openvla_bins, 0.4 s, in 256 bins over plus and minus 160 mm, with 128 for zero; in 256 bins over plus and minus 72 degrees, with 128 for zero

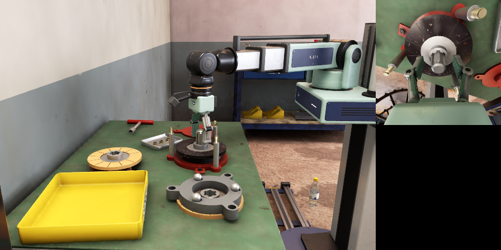R 41 36 1017, 1 96 28, -45 -25 86, 62. Base. Camera 401, 0 -96 -28

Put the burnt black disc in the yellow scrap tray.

128 137 131 128 128 128 165 128 128 128
